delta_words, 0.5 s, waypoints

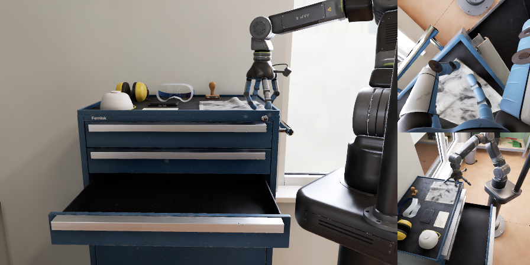R 212 163 1102, 1 100 0, -100 1 -3, 25, tips 0 -21 147, 114 0 129, 0 20 147, -114 0 129. Camera 476, 0 23 97, 100 0 0

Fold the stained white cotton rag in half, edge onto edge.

R down 4 tipaway 0 close 18t500509496i495500504m500487494r505500504
